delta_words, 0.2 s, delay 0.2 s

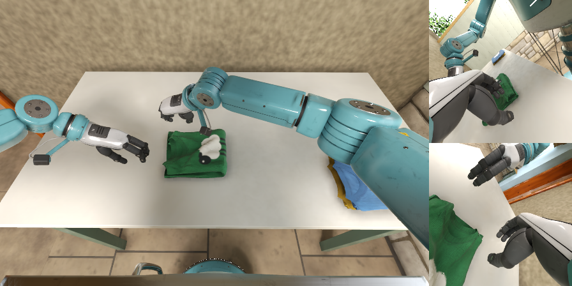R -111 457 419, 0 93 37, -98 -6 17, 41, tips 15 19 124, 21 75 125, 4 75 125. L -228 468 280, 23 97 0, -97 23 -3, 44, tips 15 -18 124, 21 -76 125, 4 -77 125. Base. Head 0 54. Camera 1362, 0 81 58, 100 0 0

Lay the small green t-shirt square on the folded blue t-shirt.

R right 41 up 6 near 36 tipnear 9 ccw 3 tipright 1t500500500i500500500m500500500 L left 20 up 3 away 32 tipleft 2 open 1t500501500i500501500m500500500 B500500500
